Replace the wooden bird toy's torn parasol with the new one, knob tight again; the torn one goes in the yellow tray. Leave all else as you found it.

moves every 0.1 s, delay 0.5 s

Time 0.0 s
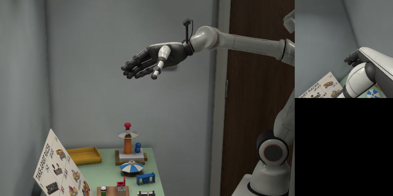C515 R494588663437554444433500575136t521485675i530648677m506649678r482650673l460647646e657580655

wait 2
Ri501500500m501500500r500485502l500497502
Ri503500500m502500500r501441491l502469509
Ri503500500m503500500r502416458l509424494
Rr503430424l510414454
Rr502469435l506446436
Rr501494470l501486452
R500500501i501500500r501500497l500501478
Ri501498501r501500496l501501493
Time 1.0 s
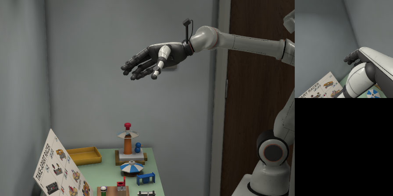C515 R494588663437554444433500575136t521485675i532648677m508649678r483588661l464608655e657580655

R499504505500501498500t500506501i500491501m500494500l501501495
R497511511500504496500t500511502i500486501m500488500
R495519520500507493500t500512501i500488500m500488500
R494526527500510490500t500513500i500490499m500488500
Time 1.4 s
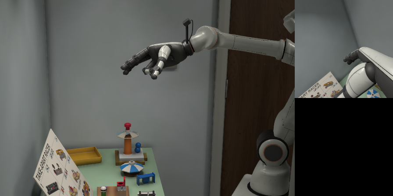C515 R494588664437554444434500575136t521484675i533648677m509649678r485556599l469555590e657580655

R494529533500512488500t500510500i500489500m500488500
R495529535500513487500t500511500i500488500m500488500
R497529536500513487500t500512500i500487500m500488500
R498526534501514489500t500511500i500488500m500488500
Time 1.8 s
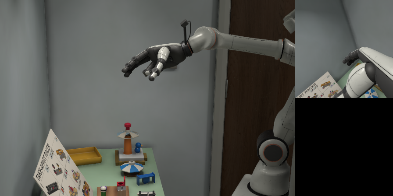C515 R493593668437558447438504578121t521495677i534634678m509638678r486557594l470556585e655580655

R499525533501515489500t500510500i500488500m500488500
R500523532501515489500t500509500i500488500m500488500
R500522531500516489500t500510500i500488500m500488500
R500521529500516490500t500510500i500495500m500488500
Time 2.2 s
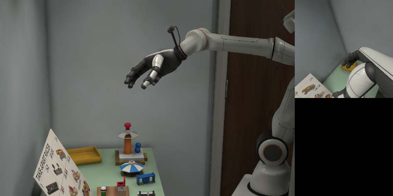C515 R491606683440568458454514588091t522509677i533620678m509623678r486557594l470556585e646577656

R499519527501516491500t500510500i500496500m500495500
R499517524501516491500t500499500
R499516521501516491500t500509498i500492499m500494498r500501498l500500498
R498515518501516491500t500502500i500499500m500498500r499500500l500499500
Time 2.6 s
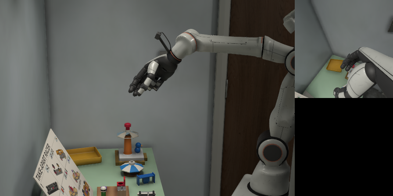C515 R491617698444577470477520595063t522521677i533604678m509608678r486557594l470556585e638575658

R497513515500516491500t500509499i500497499m500496499r500500499l501500500
R497512512500516492500t501520496i499492498m500491498r500500497l501500497
R495512509500516492500t500503500i499500500m500499500r500501500l501500500
R494512506500516491500t500494501i500505501m500504501r500500501l500500501
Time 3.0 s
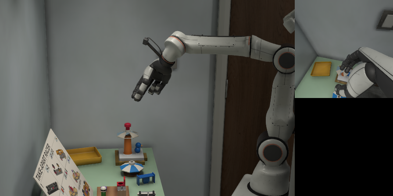C515 R491625709449584483503521598051t521528677i534599678m509601678r486557594l470556584e627574661

R492512505499516491500
R490511505499516491500l500500501
R489511506499516490500
R489512507499515491500
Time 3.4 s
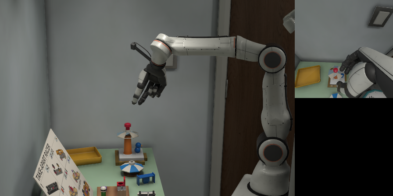C515 R490630715455589493525520595028t522544674i533593676m509593676r486557592l470556582e617574664

R489512511499515492500
R490511515499514493500
R492510515500511495500
R495507513501507497500
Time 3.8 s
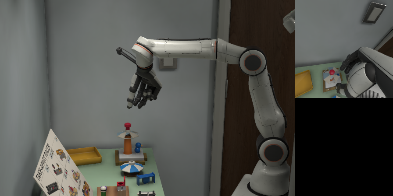C515 R486636718469595503553515584046t522533676i533600678m509600677r486557593l470555584e594579667

R498503508500504498500
hold
hold
hold
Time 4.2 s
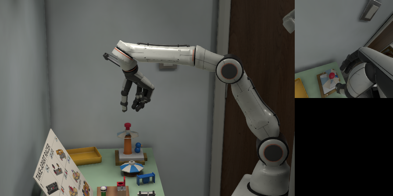C515 R483641724480598507570509571046t522533676i533600678m509600677r486557593l470555584e576588672

hold
hold
R502499500
hold
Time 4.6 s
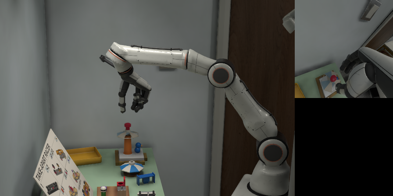C515 R482642727482598508573508568046t522533676i533600678m509600677r486557593l470555584e573591673

hold
R501500501t500501500
R499506505499500497500
R496515509497500493500t500511498i500496499m500496499r500500498l500500499
R493525512495500490500t500501500i500499500m500499500r500500501l500500501
R493529513495500489500t500507499i500497499m500497499r499500500l501500500
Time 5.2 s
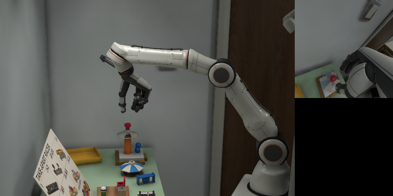C515 R482642726482598508573508568046t522533676i533600678m509600677r486557593l470555584e573591673

R495529510496500492500t502519495i499490498m500491497r500501497l501501497
R497525505498500496500t500499500i500501500m500500501r499500500l501500500
R500519502499500498500t500508499i500496500m500495500r500500498l500500499
R501514501t498487504i501505502m500504503r500500502l500499502
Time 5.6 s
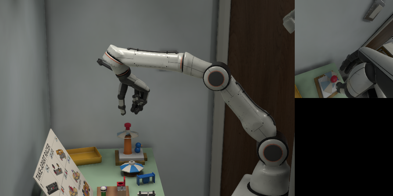C515 R481648729491600504573504568037t522539675i533597677m509598677r486557593l470555584e565598676

R501508500m500502501l500500501
Rt499490502r500500502
Rt500496500
hold
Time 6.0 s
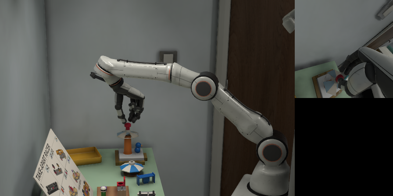C515 R479659732500600500574500568029t522545675i533595677m509594677r486557592l470556584e558606679

Rt501506500i500497500m500497500
R502499500500499501500i500495500m500495500
R503499501500498500500i500494500m500495500
R503498500500498500500t500505500i500494500m500495500
